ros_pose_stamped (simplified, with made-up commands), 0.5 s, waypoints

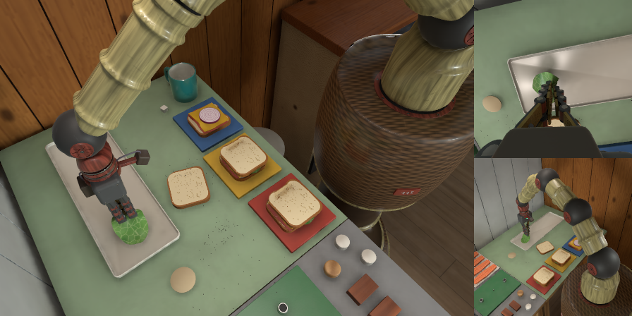R 248 -689 62, 1 -1 -100, -89 -46 0, 3. Base. Camera 616 -441 759, -59 2 -80, 4 100 0
pose: {position: {x: 0.2477, y: -0.6890, z: 0.0624}, orientation: {x: 0.854, y: -0.520, z: 0.004, w: 0.001}}
gripper: {position: 0.0030}
base: {forward: 0.0000, left: 0.0000, turn_left: 0.000}

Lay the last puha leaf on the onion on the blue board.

pose: {position: {x: 0.2004, y: -0.6478, z: 0.1452}, orientation: {x: 0.854, y: -0.520, z: 0.002, w: 0.000}}
gripper: {position: 0.0058}
base: {forward: 0.0000, left: -0.0002, turn_left: 0.000}
